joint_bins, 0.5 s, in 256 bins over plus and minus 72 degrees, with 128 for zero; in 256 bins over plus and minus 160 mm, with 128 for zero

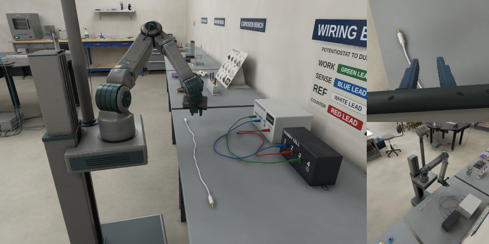R joints -60 53 -78 140 -83 -88 -147, 433 115 939, 24 59 -77, 93 -37 0, 30. Torso joints 530. Base. Camera 140 -969 1375, 19 90 -40, 98 -21 -1

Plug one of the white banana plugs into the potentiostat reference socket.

114 130 137 128 131 130 120 69 128 128 128 128
